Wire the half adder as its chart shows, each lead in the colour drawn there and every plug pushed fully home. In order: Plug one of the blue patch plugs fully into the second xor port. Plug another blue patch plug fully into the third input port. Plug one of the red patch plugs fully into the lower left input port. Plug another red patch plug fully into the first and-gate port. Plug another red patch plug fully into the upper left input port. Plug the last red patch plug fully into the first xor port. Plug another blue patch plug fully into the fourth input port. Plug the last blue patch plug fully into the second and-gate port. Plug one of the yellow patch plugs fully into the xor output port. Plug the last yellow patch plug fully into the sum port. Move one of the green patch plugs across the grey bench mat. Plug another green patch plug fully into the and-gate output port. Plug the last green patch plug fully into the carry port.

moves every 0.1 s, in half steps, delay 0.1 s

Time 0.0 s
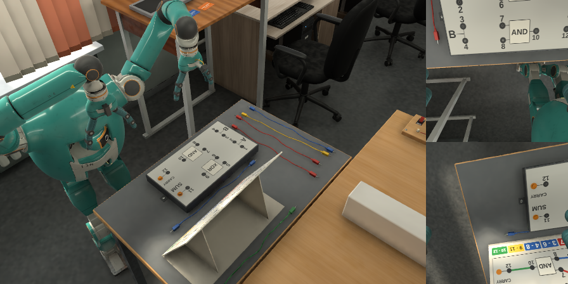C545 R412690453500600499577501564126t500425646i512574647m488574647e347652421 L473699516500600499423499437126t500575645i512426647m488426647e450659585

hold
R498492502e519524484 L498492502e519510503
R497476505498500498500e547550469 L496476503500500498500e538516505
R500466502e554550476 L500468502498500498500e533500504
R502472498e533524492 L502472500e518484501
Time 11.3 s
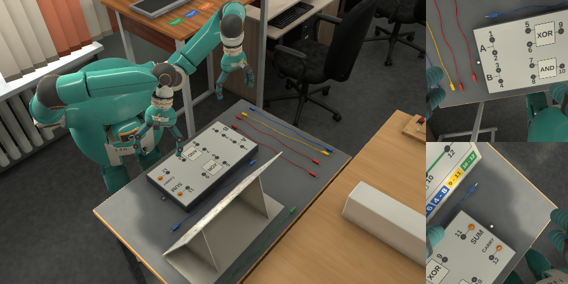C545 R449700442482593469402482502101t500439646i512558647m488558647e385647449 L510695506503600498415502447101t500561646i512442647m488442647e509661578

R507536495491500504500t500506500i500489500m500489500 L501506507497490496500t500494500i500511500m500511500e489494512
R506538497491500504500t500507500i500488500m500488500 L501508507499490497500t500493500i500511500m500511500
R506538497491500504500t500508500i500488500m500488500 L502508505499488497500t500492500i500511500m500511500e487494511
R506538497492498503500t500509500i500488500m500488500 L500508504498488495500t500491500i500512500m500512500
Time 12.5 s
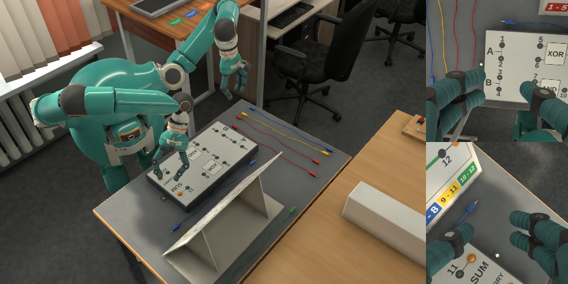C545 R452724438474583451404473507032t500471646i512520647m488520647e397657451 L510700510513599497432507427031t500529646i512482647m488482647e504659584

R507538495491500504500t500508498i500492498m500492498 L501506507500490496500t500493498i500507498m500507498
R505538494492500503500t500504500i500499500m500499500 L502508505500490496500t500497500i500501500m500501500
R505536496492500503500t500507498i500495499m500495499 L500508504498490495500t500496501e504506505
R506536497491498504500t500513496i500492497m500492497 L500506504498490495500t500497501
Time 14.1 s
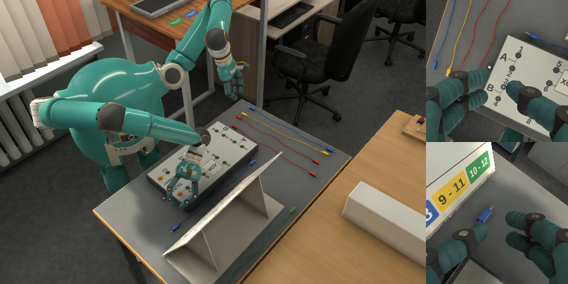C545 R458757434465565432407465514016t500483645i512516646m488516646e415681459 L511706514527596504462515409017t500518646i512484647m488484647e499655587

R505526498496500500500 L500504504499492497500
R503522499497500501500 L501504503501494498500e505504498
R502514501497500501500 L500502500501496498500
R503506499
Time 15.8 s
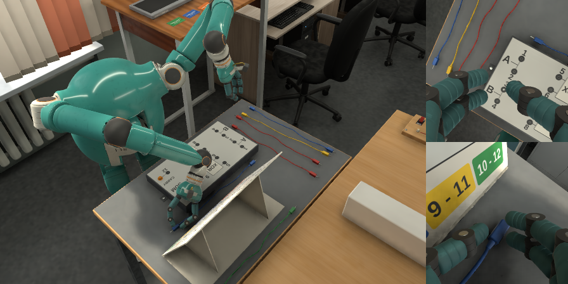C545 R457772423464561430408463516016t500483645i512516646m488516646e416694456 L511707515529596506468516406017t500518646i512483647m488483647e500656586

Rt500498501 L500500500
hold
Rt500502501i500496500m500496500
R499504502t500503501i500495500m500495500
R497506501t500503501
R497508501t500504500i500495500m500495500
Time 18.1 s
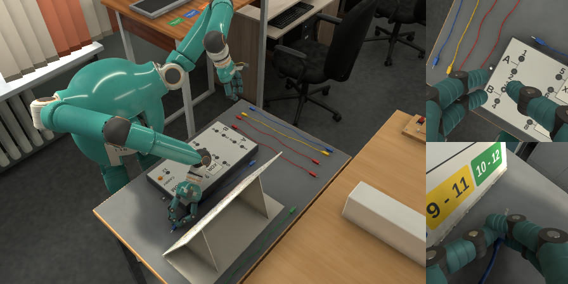C545 R456769422464561430408464515000t500493643i512498642m488513647e416691456 L511707515529596506468516406017t500518646i512483647m488483647e500656586

R447448438504506497500t500506498i500499500m500485494
R435458425505506498500t500507497i500499499
R432464423505508498500t500508497i500498499
R431468425505508498500
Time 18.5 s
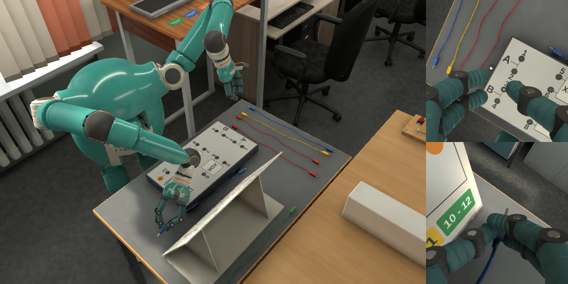C545 R446758411463564433408465517000t500491644i512499643m488513647e406678447 L511707515529596506468516406017t500518646i512483647m488483647e500656586

R431468425505508498500
R430470422505508498500
R428472422505506498500
R428474422504506497500e435476468
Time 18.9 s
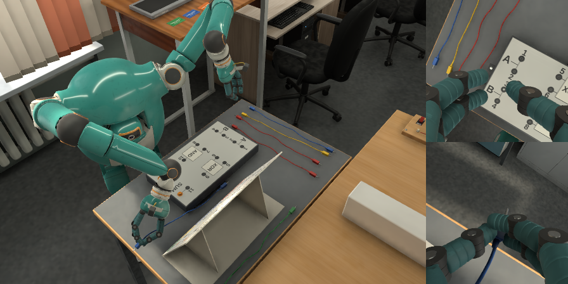C545 R431750394460567438409466521000t500491644i512499643m488513647e391670436 L511707515529596506468516406017t500518646i512483647m488483647e500656586

R429474424504508497500e434486467
R430474427506508497500e424500460
R426476427506508497500
R422470429507510495500
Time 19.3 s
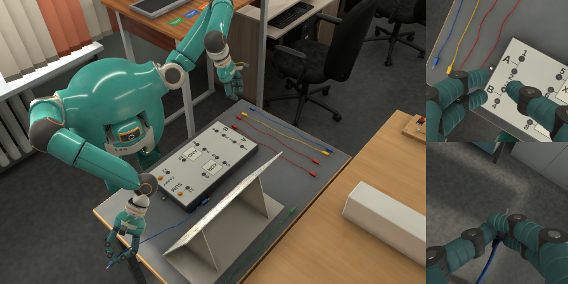C545 R415745377459571443409467525000t500491644i512499643m488513647e376668428 L511707515529596506468516406017t500518646i512483647m488483647e500656586

R417468438508512493500
R411470451511514492500
R408470465512518490500
R406472494515522488500e407496492
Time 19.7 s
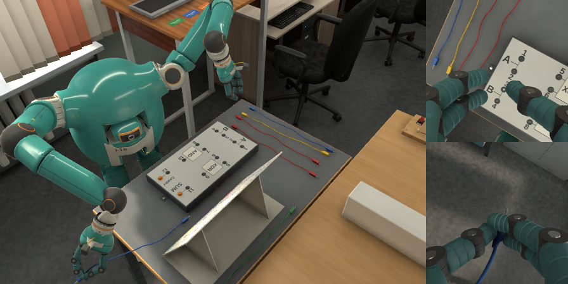C545 R397738363458576451410470531000t500491644i512499643m488513647e359666423 L511707515529596506468516406017t500518646i512483647m488483647e500656586

R408474524517524484500
R422480554516526482500
R438486578516524482500
R453490593516522482500t500510496i500496499m500483493
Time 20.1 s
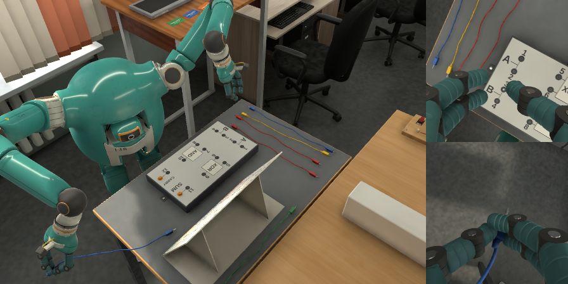C545 R377733367460586469413476543000t500491644i512499643m488513647e338664423 L511707515529596506468516406017t500518646i512483647m488483647e500656586

R461494599516522483500t500513493i500494497m500481491
R467498602514522482500t500516492i500492496m500479490e423494530
R468498603512520481500t500519490i500491495m500477489e421500533
R470498604512520481500t500521488i500489493m500475487
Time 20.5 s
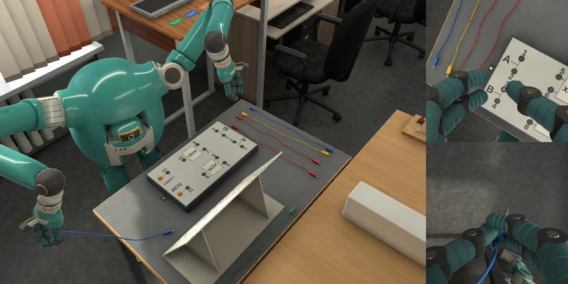C545 R368731389470594484418483555000t500492644i512498643m488512647e319662429 L511707515529596506468516406017t500518646i512483647m488483647e500656586

R471498602511520483500t500523486i500488492m500472485e418528531
R472500592510518485500
R476500576509516487500t500522487i500488493
R484498557506512489500
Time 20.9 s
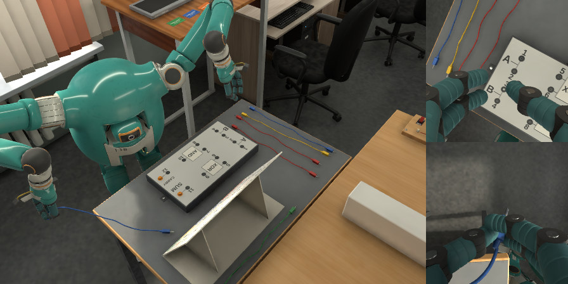C545 R361731411481598495425489565000t500493643i512497642m488512647e301667437 L511707515529596506468516406017t500518646i512483647m488483647e500657586

R488500539504508493500t500520489i500490494m500473486
R493500521t500517491i500492496m500475488
Rt500511495i500497499m500480491
R502500501503500499500t500507497i500500501m500483492
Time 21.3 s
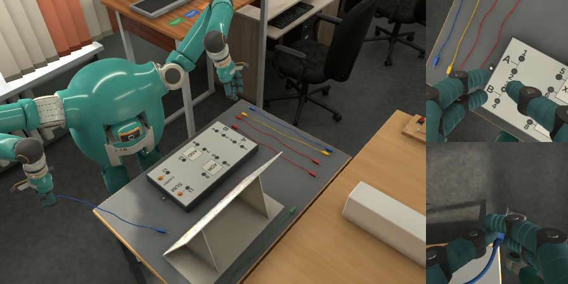C545 R358731420487599498428492569000t500493644i512496642m488512647e293671441 L511707515529596506468516406017t500518646i512483647m488483647e500656586

Ri500499499
Ri500499499m500483493
hold
hold
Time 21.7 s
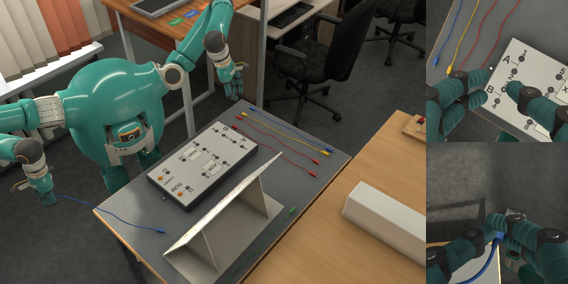C545 R359731420487599499428491569000t500491644i512498643m488512647e294671441 L511707515529596506468516406017t500518646i512483647m488483647e500656586

hold
hold
hold
hold
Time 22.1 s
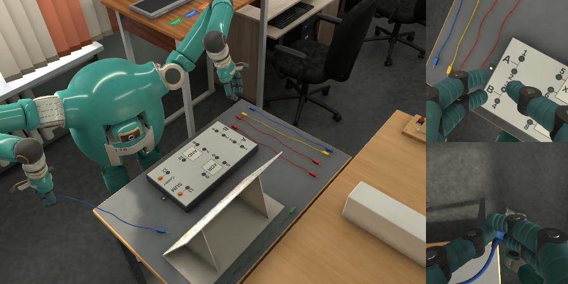C545 R359731420487599499428491569000t500491644i512498643m488512647e294671441 L511707515529596506468516406017t500518646i512483647m488483647e500656586

hold
L502502501499498502500
L502504501496496503500e509508505
L502506501495496504500e515516506
L503510499495496506500e518520505
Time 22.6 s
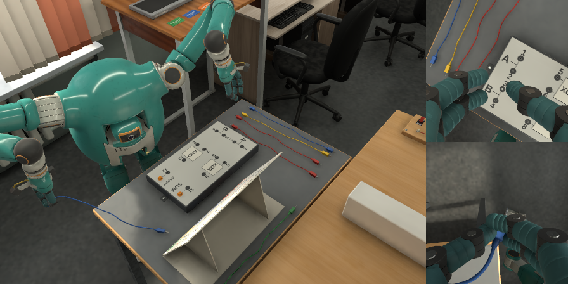C545 R358731420487599499428491569000t500491644i512498643m488512647e294670441 L511708515527596505470514406017t500518646i512483647m488483647e501657587

L503512499496496507500e519526503
L501512498494494508500e521530502
L500516496493494510500e527534501
L500516491494496511500e529534497
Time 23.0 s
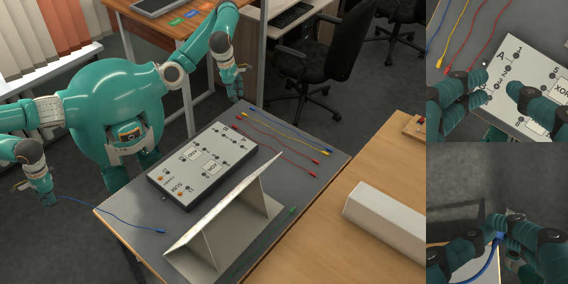C545 R359731420487599499428491569000t500491644i512498643m488512647e294671441 L511711515521598502473508404017t500518646i512483647m488483647e505663588

L496520486494496511500e532536490
L491520482494496511500e533538484
L488518480497498510500e534536477
L485520476500500509500e535534469
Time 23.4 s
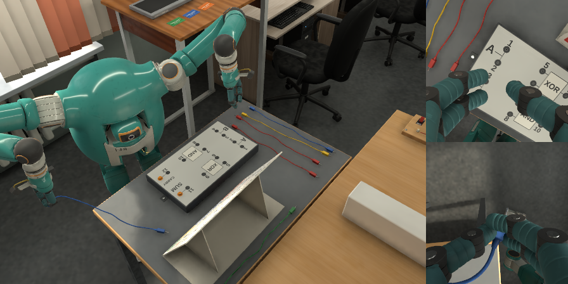C545 R359731420487599499428491569000t500491644i512498643m488512647e294670441 L510715511513599498475502403017t500518646i512483647m488483647e512671586

L484516471498502508500e532530465
L480514469499504506500
L476510469503504504500
L476508469504504500500e524512445
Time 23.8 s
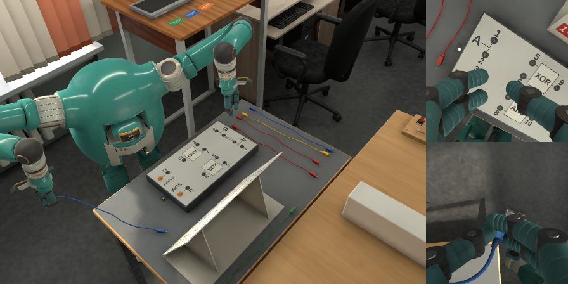C545 R359731420487599499428491569000t500491644i512498643m488512647e294670441 L505718505508600498473500404017t500518646i512483647m488483647e519677578

L476504469504506497500e519502447
L474498468503506495500e513492446
L474498473505506494500e508488446
L475494475506506489500e504482446
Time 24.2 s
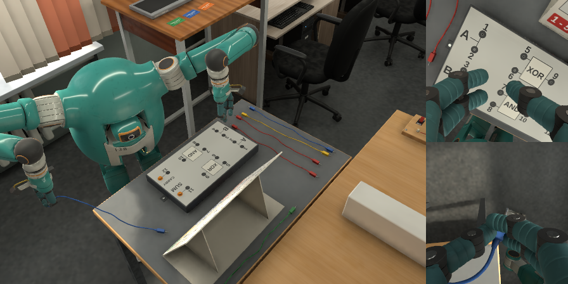C545 R359731420487599499428491569000t500491644i512498643m488512647e294670441 L499719498511599501469504405017t500518646i512483647m488483647e524678566

L478492477505504487500e499476450
L481490481505504487500e495472454
L483488484505502487500e492470460
L487488486503502486500e489470465
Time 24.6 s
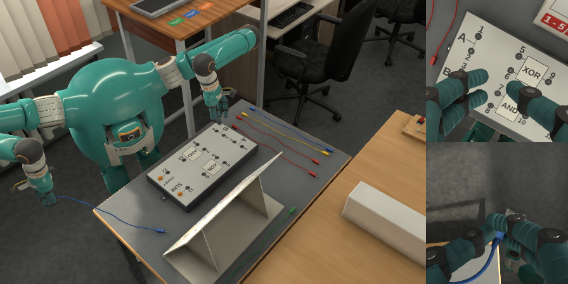C545 R359731420487599499428491569000t500491644i512498643m488512647e294670441 L495717494521598505467511406017t500518646i512483647m488483647e523673555

L489488490501502485500e488472471
L490488493501500485500e488474476
Rt500508497m500483492 L494488495502500488500e486474479
L496490495503500490500e491480484
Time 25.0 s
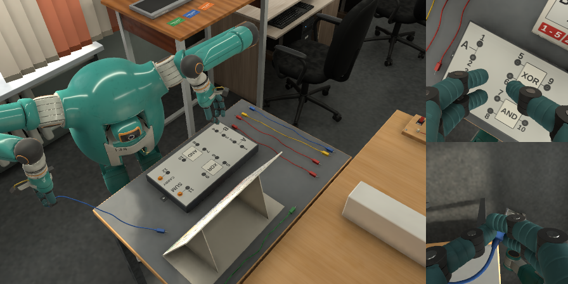C545 R359731420487599499428491569000t500491644i512498643m488512647e294670441 L493714492532595506468517407017t500518646i512483647m488483647e521667548

L497492496500500491500e492484489
L498496499e493492492
L498498499499500497500e496496495
hold
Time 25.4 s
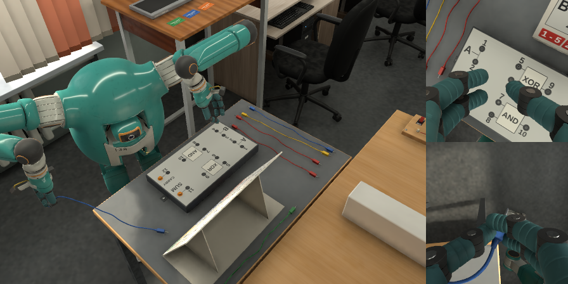C545 R359731420487599499428491569000t500491645i512498643m488512647e294670441 L493712491537593507469519407017t500518646i512483647m488483647e519663545

hold
hold
L497500496
L480508478502502496500
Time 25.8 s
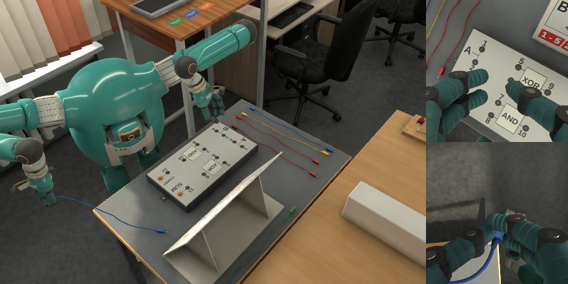C545 R359731420487599499428491569000t500491645i512498643m488512647e294670441 L492712491537593506469519407017t500518646i512483647m488483647e519663545

L460516456501504494500
L443522436501506489500
L431524425500508487500e451470388
R498500499 L427528421499510488500e430460393
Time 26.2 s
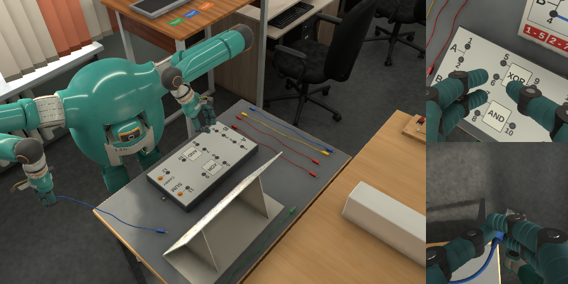C545 R359731420487599499428491569000t500491645i512498643m488512647e294670441 L483716480543590506467522408017t500518646i512483647m488483647e515660531

L428526422499510488500e423470398
L428526422499510488500e421490397
L428528422499510488500e418502403
L428528422498508487500
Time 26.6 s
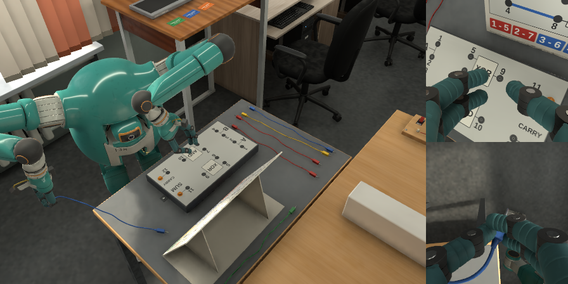C545 R358731420487599499428491569000t500491645i512498643m488512647e294670441 L466722463552585503463526411017t500518646i512483647m488483647e498654506

L427530423498508487500
L427532423498510487500e397504434
L429534424498510487500e390508442
L430534422498510487500e397526446
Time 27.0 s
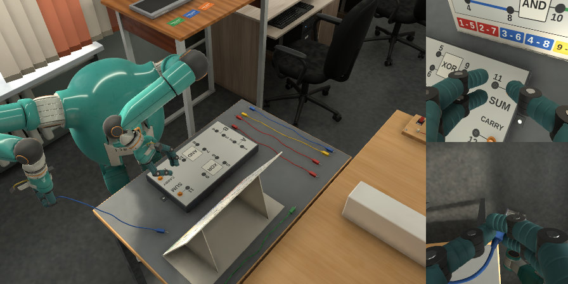C545 R358731420487599499428491569000t500491645i512498643m488512647e293670441 L451729445561580499460529413017t500518646i512483647m488483647e477656488

L432542423498510487500
L434550427496508486500
L436556432497508485500
L447570442497508485500
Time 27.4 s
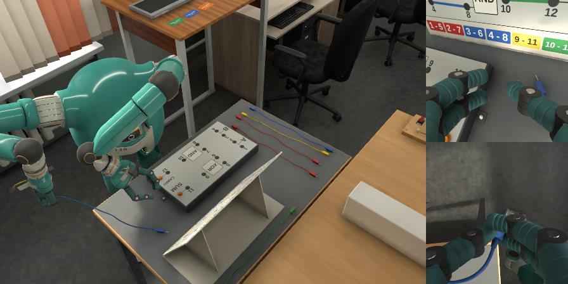C545 R358731420487599499428491569000t500491645i512498643m488512647e294670441 L435739429568573494458532415017t500518646i512483647m488483647e454666476

L456582454497506485500
L473584470496502486500
L485576481497502489500
L492560489497502492500
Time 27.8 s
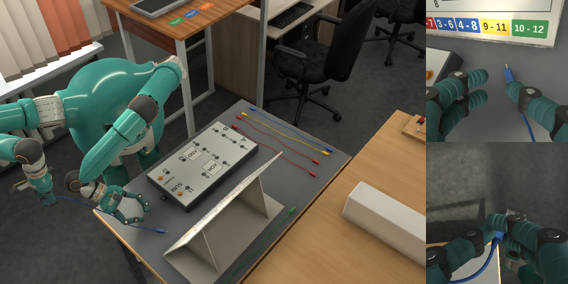C545 R358731420487599499428491569000t500491645i512498643m488512647e294670441 L427756420576565490459535416017t500518646i512483647m488483647e435684471

L494542495498500495500
L497522496499500497500
hold
hold
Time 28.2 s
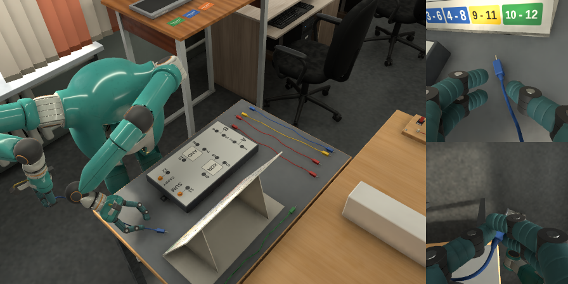C545 R358731420487599499428491569000t500491645i512498643m488512647e293670441 L426764419578562490460536416017t500518646i512483647m488483647e430693470

hold
L514504496
L529510493
L540516492500498500500
